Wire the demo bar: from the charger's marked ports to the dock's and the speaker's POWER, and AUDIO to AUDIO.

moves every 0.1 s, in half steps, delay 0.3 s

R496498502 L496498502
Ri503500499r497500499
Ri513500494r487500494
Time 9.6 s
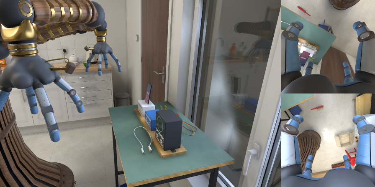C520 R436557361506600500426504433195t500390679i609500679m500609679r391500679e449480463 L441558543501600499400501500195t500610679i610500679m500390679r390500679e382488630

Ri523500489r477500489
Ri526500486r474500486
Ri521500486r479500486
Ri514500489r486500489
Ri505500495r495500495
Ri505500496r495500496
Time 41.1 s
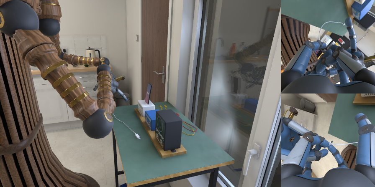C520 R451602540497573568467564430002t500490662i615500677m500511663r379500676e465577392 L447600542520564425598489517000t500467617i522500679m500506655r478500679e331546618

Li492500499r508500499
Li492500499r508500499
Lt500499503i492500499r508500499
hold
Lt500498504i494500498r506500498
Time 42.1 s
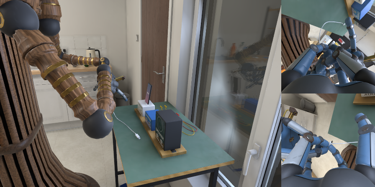C520 R451602540497573568467564430002t500490662i615500677m500511663r379500676e465577392 L447600542520564425598489517000t500467617i510500679m500505655r489500679e331546618

hold
Rt500503498m499494496
Rt500500501m500499500
Rt500499500m500501500
Rt500498499m500501499
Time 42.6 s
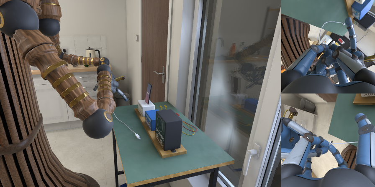C520 R451602540497573568467564430002t500490662i615500677m501511663r379500676e465577392 L447600542520564425598489517000t500467617i510500679m500505655r490500679e331546618

Rt500498499m500502499
Rt500497499m500503499
Rt500492500i513500493m499509499r490500494
Rt500492501i519500489m499509499r482500489
Ri520500488m499506500r482500487
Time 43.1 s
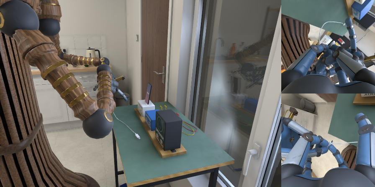C520 R451602540497573568467564430006t500488662i615500677m501513664r379500676e465577392 L447600542520564425598489517000t500467618i510500679m500506655r490500679e331546618

Ri518500488m500501501r487500491
Rm500499500r491500492
Ri508500494m500499500r493500495
hold
R500498496i502500498
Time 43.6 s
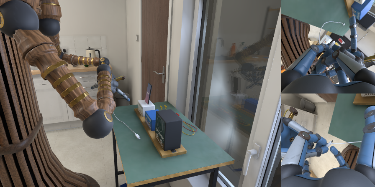C520 R451602540497573568467564430023t500479663i637500665m500522663r361500663e465577392 L447600542520564426598489517000t500467617i510501679m500506655r490501679e331546618

R499494492i502500498
R499488486i503500497
R502480478
R507472469
R516462456498504504500e507486471
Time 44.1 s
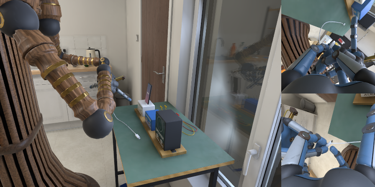C520 R451602540497573568467564430023t500479663i643500660m500521663r354500658e465577392 L447600542520564426598489517000t500467618i510501679m500506655r490501679e331546618

R529448441495514510500e503488466
R540442434492528521500e497492468
R548446433489540531500e490502483
R553452437487550533500
R553458441485554533500
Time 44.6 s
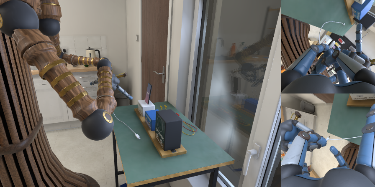C520 R455593530498574567462561431023t500479663i643500660m500521663r355500658e467574385 L447600542520564425598489517000t500467617i510501679m500506655r490501679e331546618

R555462445485556531500 L498498498
R558468447484558527500
R562472448482560524500
R564478452484562520500
R566484456486562519500e543466504
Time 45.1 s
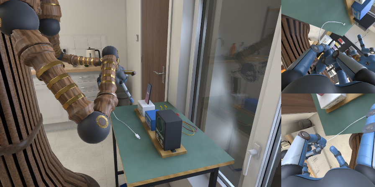C520 R470581514504581558420537453023t500479663i643500660m500521663r354500658e464575383 L447600542520564425598489517000t500467617i510501679m500506655r490501679e331546618

R570490456490562519500e560438477
R577500459496564518500e559432463 L499498494
R579514465500564518500e526466478 L499498486
R576528475502562518500 L511498471
R569542488501562516500 L532502453
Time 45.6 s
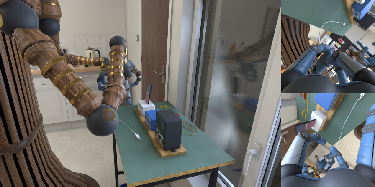C520 R488576501515590541401515504023t500479663i643500660m500521663r354500658e473568384 L447600542520564425598489517000t500467617i510501679m500506655r490501679e331546618

R558552499501560512500 L546510448510498497500e572504520
R543556506501552508500 L544512452524492494500e580460547
R529554509501546506500 L536508457535486491500e583448549
R521554512501546506500 L529504461539484490500
R515556515500544504500 L525506466539482490500
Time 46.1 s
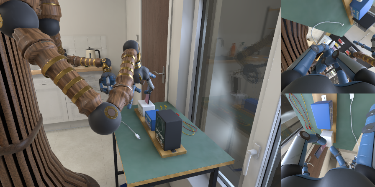C520 R509585496521593531419499559023t500479663i643500660m500521663r354500658e473568384 L453601534521565427598488517000t500467617i510501679m500506655r490501679e340548620

R512558517498542502500 L525510470541482490500
R510562517500536502500 L530512471545480490500e587564464
R508570517502526500500 L534518473549478490500e608574450
R505568514502516500500 L536522477551478489500e623570439
R501550510 L538526481551478489500e630564428
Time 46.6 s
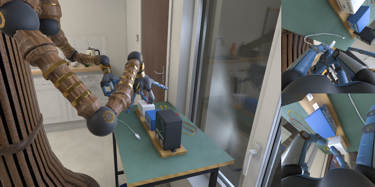C520 R515600500526594520451495587023t500479663i643500660m500521663r355500658e468576394 L462605525533584457594475523000t500467617i510501679m500506655r490501679e361546624

R499534506 L539532486551478491500e615566413
R496526502502500498500 L552544497537484493500e578554427
R496518500 L569558510520492496500e546528456
R496512500 L572558518e528510479
R496512502t500498502 L562546519e519502490
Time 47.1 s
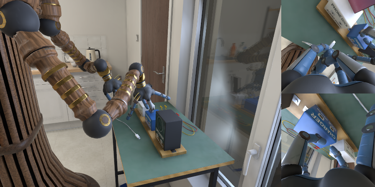C520 R517616503528595517464494593023t500479663i643500660m500521663r355500658e462581398 L473612522544590503587457525000t500467617i510501679m500506655r490501679e391564608

L543530514e512500495
L527518510e506500497
Rt500497504 L514506505
hold
Rt500496505
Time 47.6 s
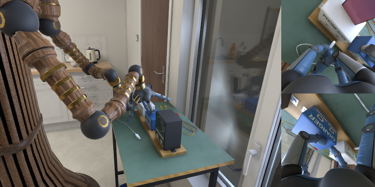C520 R517618503529594518464494593021t500480660i643500660m500521662r355500658e461581398 L489625525544589513586454524000t500467617i510501679m500506655r490501679e399568601

Rm500501501
Rt500496506
R496512500t500495506
L500500500504500500500
Rt500494507 L502500502506500499500
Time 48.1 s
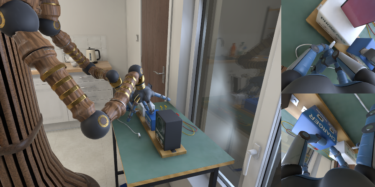C520 R517617503529594517464494593021t500480661i643500660m500521662r355500658e461581398 L491626526545589512585454524000t500467617i510501679m500506655r490501679e399568601

L506500501508500501500
Rt500493507 L508500501512498503500
Rt500493507 L506500499512498503500
Rt500492507 L504498500508498501500
L506496501506500499500
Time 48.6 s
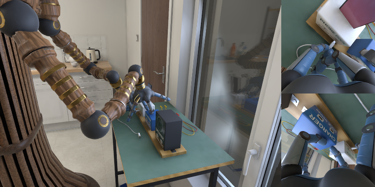C520 R517617503529594517464494593021t500481661i643500660m500521663r355500658e461581398 L492626527544588517585453522000t500467617i510501679m500506655r490501679e401568600

Rt500492508 L506498501
Rt500491508 L506500501
L506498501
Rt500491508 L506498501508500503500
L506498499519500506500
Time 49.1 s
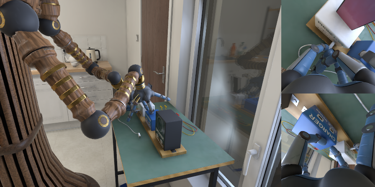C520 R517617503529594517464494593022t500480662i643500660m500522663r355500658e461581398 L494626527543587522586453520000t500467617i510500679m500506655r490500679e406568598

Rt500491508 L506498497508500501500
L506498501490498495500e477506508
L503498508477498494500
Rt500490509 L503498510475500492500
L505498506490500495500
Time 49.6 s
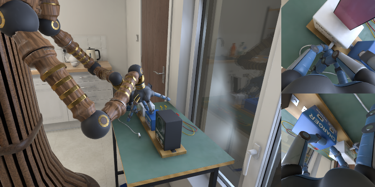C520 R517617503529594517464494593022t500480662i643500660m500522663r355500658e461581398 L495626527541587527587453517000t500467617i510498679m500506655r490498679e411567596

Rt500489508 L506500499508500501500
L506500497514500505500
hold
hold
hold
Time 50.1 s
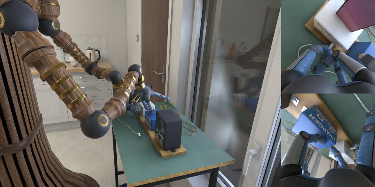C520 R517617503529594517464494593023t500479663i643500660m500522663r355500658e461581398 L495626528543588520586453521000t500467617i510497679m500506655r490497679e405568599

L506498501
L508498501
Rt500489508 L510498503
L510496503
L510496503t500499504i497506497r503506498
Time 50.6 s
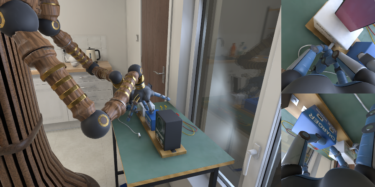C520 R517617503529594517464494593023t500479663i643500660m500522663r355500658e461581398 L495626528542588522586454520000t500467617i510497679m500506655r490496679e407567598

L510498505t500499505i497510497r505510497
L514498505502500498500i496512496r507512495
L517498507i492512494r509512494
Lt500499503i488512493r510512494
Lt500499502r511512494
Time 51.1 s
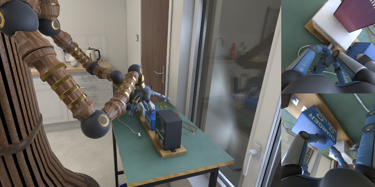C520 R517617503529594517464494593023t500479663i643500660m500522663r355500658e461581398 L496625528542588522586454520000t500467617i511496679m500506655r490496678e408567598

L506500503
L502502502
L498504502e492506499
L496504500
hold
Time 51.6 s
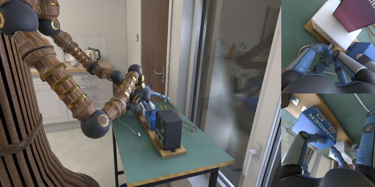C520 R517617503529594517464494593023t500479663i643500660m500522663r355500658e461581398 L496625527542588522586454520000t500467617i511500678m500506655r491500678e409567597

hold
hold
hold
Li508500501m500510492r492500501
hold
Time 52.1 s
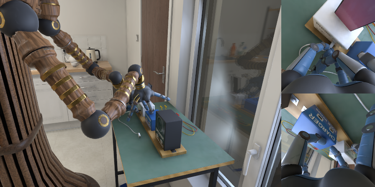C520 R517617503529594517464494593023t500479662i643500660m500522663r355500658e462581398 L495626527542588522586453520000t500468617i511505678m500506655r491504678e407568597

hold
Rt500489508 Lt500498504i508500501r492502501
Li505499500r492500501
Lt500498505i503497500r494497500
Li501497500r497496500
Li500497500
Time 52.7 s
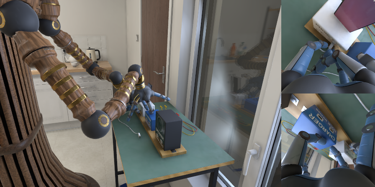C520 R517617503529594517464494593023t500479662i644500660m500522663r355500658e461581398 L496626528543588523586453520000t500467617i521505679m500506655r482505679e407568597

Lt500499502m500510492
Lr500499500
hold
Lt500499503
R500512498t500490507 L498498498t500498504
R502504498 L494488497m500510492
R510490497502498502500t500490507 L492476495t500498505
R529466489500488500500 L489458491
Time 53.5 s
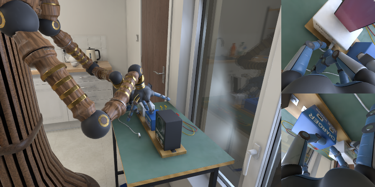C520 R517617503529594517464494593023t500479662i644500660m500522663r355500658e461581398 L496626528543588523586453520000t500467617i522501679m500506655r478500679e407568597

R543446482496476496500t500495503 L487438491
R543440466489460491500t500506497 L497414494496504500500t500499502m500510491e515484507
R532448451485446487500t500509495 L510398497490510501500m500510491e513480513
R502472438481442488500t500508495 L514402497472518504500e485480529
R472494430479442488500 L513416493452526504500t500499503e449488541
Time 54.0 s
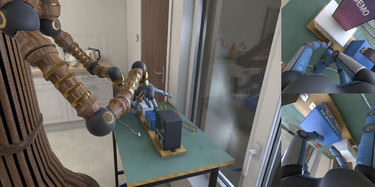C520 R523611502528594518456496590033t500469669i644500660m500522663r355500658e468577397 L494617526543588522586453520000t500467618i522501679m500505656r478500679e409566598

R452512432479442486500e488476415 L505426486444530503500t500499504e429498536
R442522439479442486500t500501499 L492430477442530503500e428508524
R437530445477442488500 L481436468440530503500t500499505e431518510
R433536450477442488500 L475444462440530501500
R431538452477446486500 L473446462440530501500
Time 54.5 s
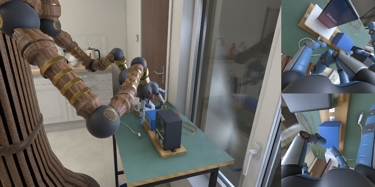C520 R522605486531593517417518553024t500478664i644500660m500522663r355500658e472567377 L497594523542590487590461517000t500467617i522501679m500506655r478500679e401563606

R430542454476452484500 L473448462442526503500t500499502
R430544456483470485500 L475448466452520502500
R436542461491488491500 L479452472466514501500
R454534474496498496500 L486464481482508502500t500499503
R475524486 L493480489t500499504
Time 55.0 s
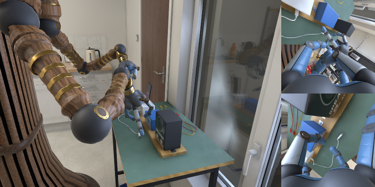C520 R505615472537592515407538500023t500479663i644500660m500522663r355500658e470557358 L490577512529570434595470510000t500467617i522501679m500506655r478500679e385569605

R490514495 Lt500498505
hold
hold
hold
R504504502498500504500 Lt500499503
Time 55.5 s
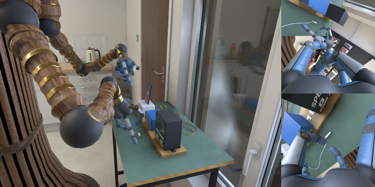C520 R495623465541590513410542493023t500479663i644500660m500522663r355500658e465557352 L487569507524559423596472509000t500467617i522501679m500506654r478500679e385571602

R508512503495500508500e507506515 Lt500499502m500510493
R512522505493500513500
R517530507491500517500 Lt500499503m500510492
R519534508491500517500 L498498500t500499504
R519534508491500515500
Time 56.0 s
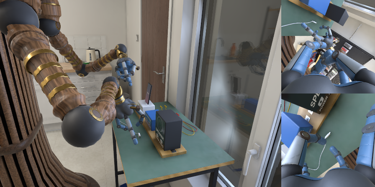C520 R496624466538592511408539492023t500479663i644500660m500522663r355500658e466558354 L487569507524559423596472509000t500467617i522501679m500505655r478500679e384571602

R517532507493500515500 Lt500499505
R514528505495500512500
R508526503497500506500
R504522500 Lt500499502
R502518500
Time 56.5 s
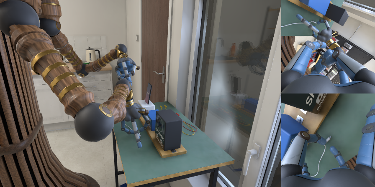C520 R500634468524597504403524490023t500479663i644500660m500522663r355500658e471559362 L487569507524559423596472509000t500467617i522501679m500506655r478500679e385571602

R502512500
Lt500499503
Lt500499504
Lt500498505
hold
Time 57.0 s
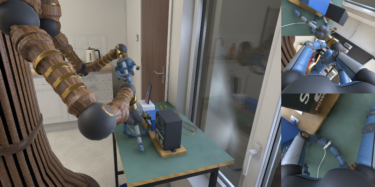C520 R502640468521598502403521489023t500479663i644500660m500521663r355500658e472560365 L487569507524559423596472509000t500467617i522501679m500506655r478500679e384571602

Rt500503500i502500498m500497500
Rt500505500m500495500
Rt500505500 Lt500499502
Rt500505500m500495500 Lm500510492
Rt500505500m500495500
Rt500505500m500495500 Lt500499503
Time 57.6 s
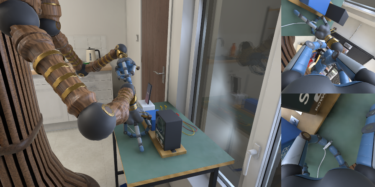C520 R502640468521598502403521489016t500483663i643500660m500518663r355500658e472560365 L487569507524559423596472509000t500467618i522501679m500505655r478500679e384571602

Rt500505500m500495500 Lt500499504
Rt500501499m500498499 Lt500499505
Rt500502497i501500499m500496496r504500503
Ri496500503m500495495r508500506
Rt500504498i494500505m500494496r508500506
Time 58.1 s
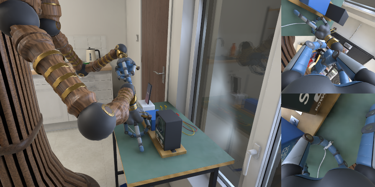C520 R502640468521598502403521489005t500489664i643500661m500513664r355500658e472560364 L487569507524559423596472509000t500467617i522501679m500506655r478500679e384571602

Ri494500504r508500506 Lt500499502
Ri497500502r508500506
Ri498500501r508500505
Rr508500505 Lt500499503
Rt500503497i501500499m500493495r508500505 L500498498t500499501m500504497
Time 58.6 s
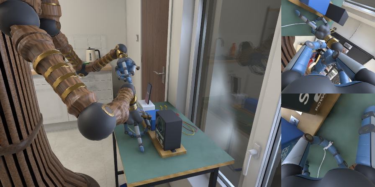C520 R502640468521598502403521489004t500489663i634500668m500513663r364500665e472560364 L487569507524559423596472509000t500467617i522501679m500506655r478500679e384571602

R498498498t500505496i501500499m500490493 L504488498t500499502
R498492498t500506496i500501500m500489492r508501505e496504498 L512474499t500499503
R498488496i500501500r508501505 L522452500500504498500t500499504
R495484494r509501504 L532440499500506498500t500499503m500504497
R495476490r507500503 L537474483500510496500t500500499
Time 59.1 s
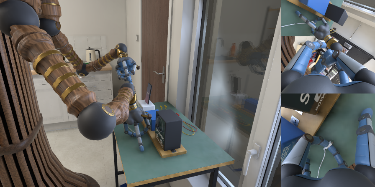C520 R502639468521598502403521489003t500489662i629499671m500512663r372499671e472559364 L488567507524559423596472509000t500467617i522501679m500505655r478500679e385571603

R495468484 L537522465498512496500
R496454472502500500500i502500498r502500501 L530554455498510496500t500501500
R493438463506496497500 L522562456t500499501
R492420451513480491500 L517546466500502496500m500504497
R493406444515462485500e466426393 L512524479t500499502m500504496e513504491
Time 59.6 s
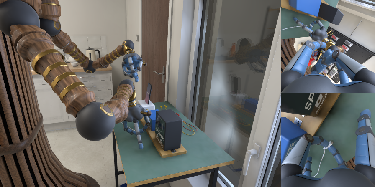C520 R501633466521598502403521490003t500490663i627500673m500512663r383500676e472558362 L497563502519558421596470501000t500468617i522501679m500505656r478500679e399565604

R497394446502452482500e492404412 L505508490t500499503
R502392460486446481500e532386449 Lt500499504m500504497
R509390491483444485500e559380483
R516394521487442489500e562388503 L500500504t500499504
R518416547503442490500e534418495 Lt500500501m500504497
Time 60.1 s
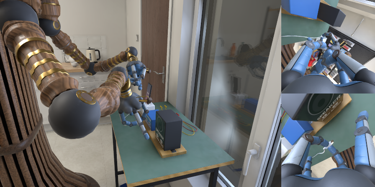C520 R501608453530594516413534464003t500490663i623500675m500512663r384500676e467541340 L501572496518557420595469499000t500467617i522501679m500505655r478500679e403568599

R518440563519442488500e498460482 Lt500500499
R516458571531446485500e478492476
R515470579537452485500 Lt500500501
R515476583537466489500 Lt500499502
R515478581532482493500 Lm500504497
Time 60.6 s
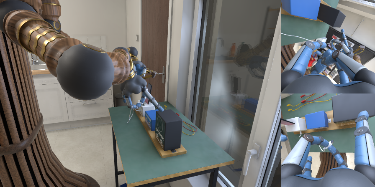C520 R505586463530589533449544427003t500490663i623500675m500512663r384500676e477517336 L501572496518557420595469499000t500467617i522501679m500505656r478500679e403568599

R511480561520492498500 Lt500499503
R505484538 Lt500499504
R502490518 Lt500499505
Lt500499504m500504497
R498498500 Lt500501500m500504497
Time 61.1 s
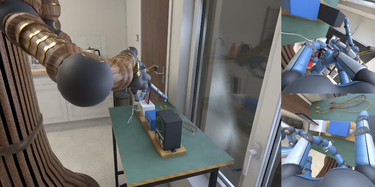C520 R509580482525577559468564430003t500490663i623500675m500512663r384500676e476521337 L502572496518557420595469499000t500467617i522501679m500505656r478500679e403568599

Lm500504497
hold
Lt500499501m500504497
L498498502m500504497
R498498502 Lt500499502
L496498502t500499503
